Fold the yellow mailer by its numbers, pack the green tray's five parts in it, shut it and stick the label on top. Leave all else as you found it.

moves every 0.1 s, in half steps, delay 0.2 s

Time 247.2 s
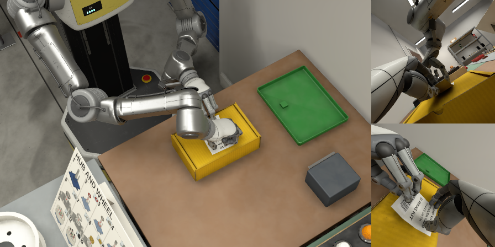C558 R513894474500600500591500542040t514522634i525578635m507578635r489544571e412861490 L503890490538563432469578555000t518454634i526441635m506440635r489453560e489917616

L503496494518500508500t500502500i500498500m500499500
Ri500501500m500502501 L504500496526500514500t499504500i500496500m500497500
L504502496532500517500t498509500i500495500m500495500r500501503
L503502494535500517500t498511500r500501506
Rt500501500 L503502494535500517500t498510501r500501506
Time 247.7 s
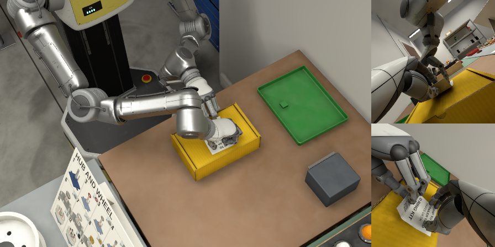C558 R513894474500600499591500542040t514522634i526578635m507578635r489544571e412861490 L504890489531575442463566566003t517457634i526438635m506437635r489453560e494913608

L503502494533500516500t499508501i500499501r500501506e520470444
L504502496533500516500r500502505
L504504496532500517500e531462448
Rm501502502 L504504496532498517500t500500501m500500501r500501502e539456451
L504504496530498516500t500499500
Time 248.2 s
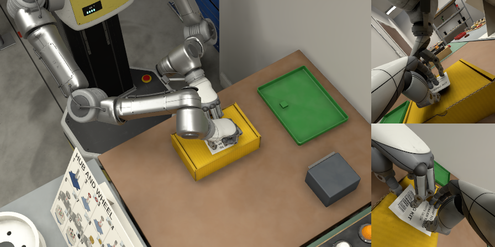C558 R513894474500600499591500542040t514523634i526579635m507578635r489544571e412861490 L504892489518593467455538581019t515469634i526434636m506434635r489456570e499906594

L501500501521500511500t500497500
Rm501503502 L498498507t501497500
L495498510t500497500
Rt500502500 L495496510t500499500
L495496507
